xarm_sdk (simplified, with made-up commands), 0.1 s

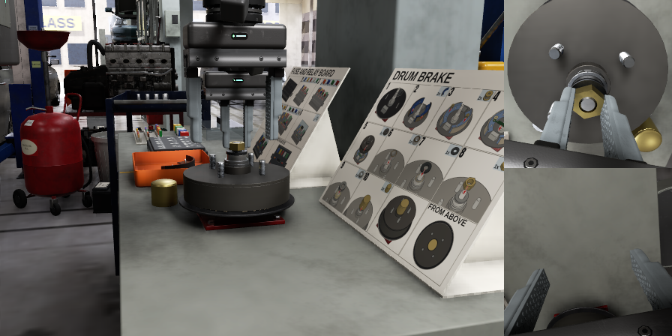R 429 -284 197, 0 0 -100, -100 1 0, 80. L 502 -2 140, 0 0 -100, -99 11 0, 26. Camera 290 -846 274, 27 94 -21, 96 -27 0
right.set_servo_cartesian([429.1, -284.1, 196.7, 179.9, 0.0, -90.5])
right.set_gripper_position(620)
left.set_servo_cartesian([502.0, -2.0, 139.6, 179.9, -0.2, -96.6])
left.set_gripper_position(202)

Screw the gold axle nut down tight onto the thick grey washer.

right.set_servo_cartesian([429.3, -283.8, 196.5, 179.9, 0.0, -90.5])
left.set_servo_cartesian([502.2, -2.1, 139.5, 180.2, -0.2, -129.8])
left.set_gripper_position(1)
